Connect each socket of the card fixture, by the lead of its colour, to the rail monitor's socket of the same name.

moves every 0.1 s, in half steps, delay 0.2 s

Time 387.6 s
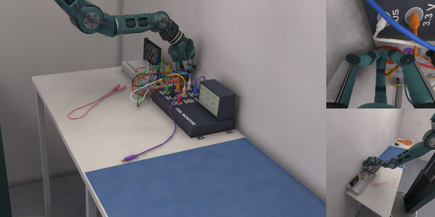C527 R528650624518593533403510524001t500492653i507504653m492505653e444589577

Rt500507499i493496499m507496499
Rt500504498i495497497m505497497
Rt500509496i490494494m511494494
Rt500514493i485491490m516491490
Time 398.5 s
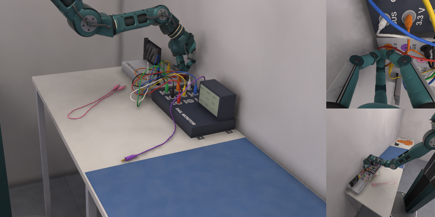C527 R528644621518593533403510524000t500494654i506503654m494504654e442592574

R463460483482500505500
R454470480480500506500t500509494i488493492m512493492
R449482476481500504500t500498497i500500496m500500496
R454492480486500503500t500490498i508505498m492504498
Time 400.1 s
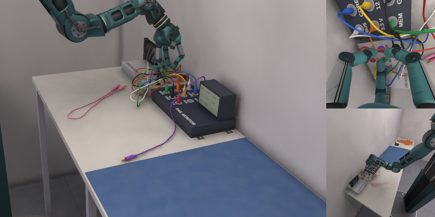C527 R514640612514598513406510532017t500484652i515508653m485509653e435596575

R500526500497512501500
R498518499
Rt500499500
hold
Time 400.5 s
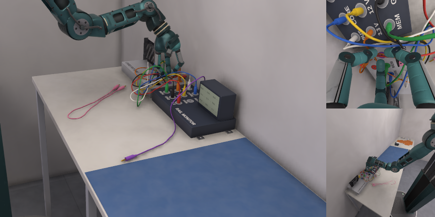C527 R514646612514599510410509544017t500484652i515508653m485509653e436595577

Rt500502500i497499500m503498500
Rt500504500i496497500m505497500
hold
Rt500504501i495497500m505497500
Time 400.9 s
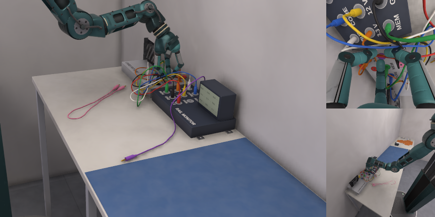C527 R514647612514599509411509544014t500485652i513508653m486508653e436595577

Rt500504501i495497500m505497500
Rt500505500i495497499m505497499
Rt500507499i494496499m506496499
Rt500507499i493496499m507496499
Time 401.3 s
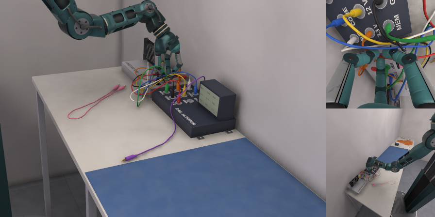C527 R514647612514599509411509544006t500489653i510506654m490506654e436595577

Rt500504499i497498499
Rt500507496i491495495m508495495
Rt500512494i485492491m514492491
Rt500515492i481489488m519489488
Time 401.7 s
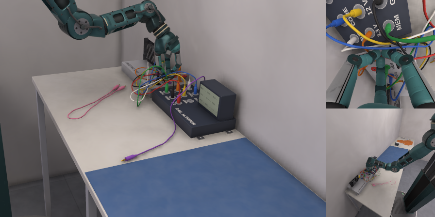C527 R514647612514599509411509544002t500491654i509505655m492505655e436595577

Rt500515492
Rm519489488
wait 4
R500498500
R500492500
R500484500t500515492
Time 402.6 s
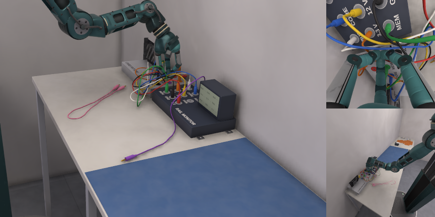C527 R514647612514599509411509544000t500492654i505503653m492504655e436595577

R500474500
R500466500
R498458499
R496456500
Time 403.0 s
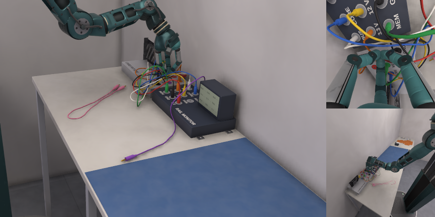C527 R514644612514599509411509544000t500492654i505503653m492504655e436595577

R496472500
R498490499
hold
hold
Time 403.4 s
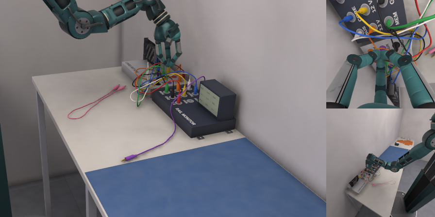C527 R513636612515599509411509544000t500492654i505503653m492504655e436594577

hold
hold
hold
R502480501
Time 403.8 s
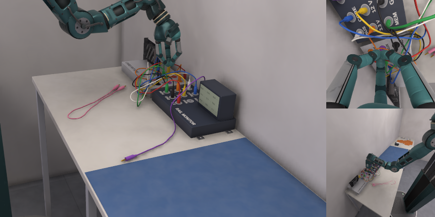C527 R513636612514599509411509544000t500492654i505503653m492504655e436594577

R502458501
R502440501
R499430497
R494426494
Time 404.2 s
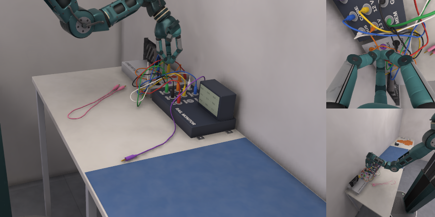C527 R513630612514599509411509544000t500492654i505503653m492504655e438593578

R487428491
R474434485502500501500
R464440479
R452454471
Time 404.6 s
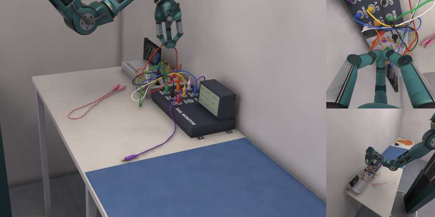C527 R511614611515598509411509544000t500492654i505503653m493504655e440591580

R445468467
R439480462
R438490460
R444500454
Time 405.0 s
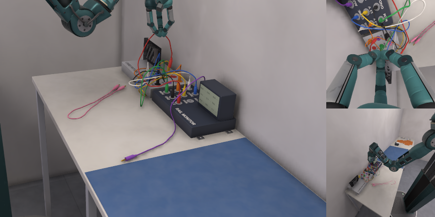C527 R502606605515598510411509544000t500492654i505503653m493504655e437593578

R450506448
R458510440
R466514435
R474518433
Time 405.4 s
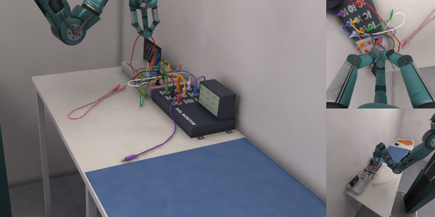C527 R490605595515598510411509544000t500492654i505503653m493504655e430599572

R480520435
R486516448
R490512460
R495508478
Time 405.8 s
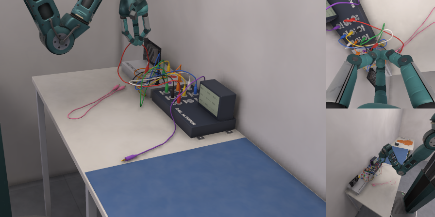C527 R483609580514598510411508544000t500492654i505503653m493504655e421604561

hold
hold
hold
hold
